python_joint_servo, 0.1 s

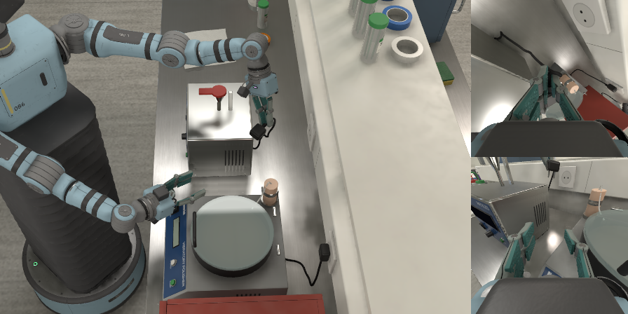R joints 56 -19 24 69 -63 -91, 538 180 157, 15 96 -23, 99 -16 -3, 56. L joints 83 31 27 21 -95 62, 584 450 255, 38 -13 -91, 92 -1 39, 5. Torso joints 438. Camera 1223 -424 1505, -40 45 -80, 74 68 2
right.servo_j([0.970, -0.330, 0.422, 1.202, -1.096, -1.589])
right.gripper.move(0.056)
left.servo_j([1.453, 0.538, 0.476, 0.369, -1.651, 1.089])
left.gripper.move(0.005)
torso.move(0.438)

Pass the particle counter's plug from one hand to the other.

right.servo_j([0.961, -0.331, 0.454, 1.188, -1.102, -1.706])
left.servo_j([1.447, 0.495, 0.475, 0.410, -1.671, 1.106])
left.gripper.move(0.000)
